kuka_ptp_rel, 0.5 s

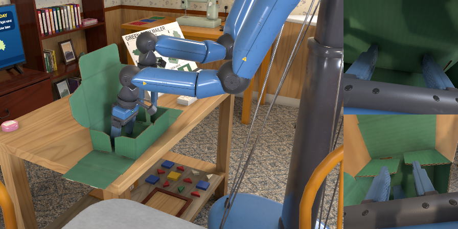R joints -27 16 89 -1 -103 -44, 484 -16 847, 3 -1 -100, -94 33 -3, 42. L joints -12 15 77 2 -79 -8, 558 106 777, 20 -7 -98, 34 94 0, 80. Torso joints 700. Base. Camera 304 1138 1343, 7 -90 -42, -100 -8 -1

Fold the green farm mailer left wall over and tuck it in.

R: PTP_REL {A1 -0.11, A2 -0.36, A3 0.39, A4 0.12, A5 0.21, A6 0.08}
R: GRIP(37.8)
L: PTP_REL {A1 0.86, A2 -0.56, A3 5.02, A4 0.06, A5 -5.22, A6 -0.71}
L: GRIP(40.3)
